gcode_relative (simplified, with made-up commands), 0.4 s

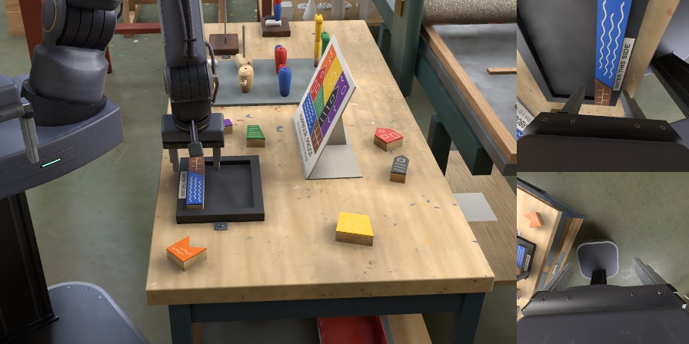R 367 -85 228, 0 0 -100, 0 -100 0, 110. L 276 305 35, -27 18 -95, -57 -82 0, 66. Base. Camera 1234 -276 743, -67 51 -55, 61 79 0

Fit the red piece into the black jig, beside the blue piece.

T2 G91 G1 X-0.3 Y0.9 Z9.1 A0.0 B0.0 C0.0 S68.7
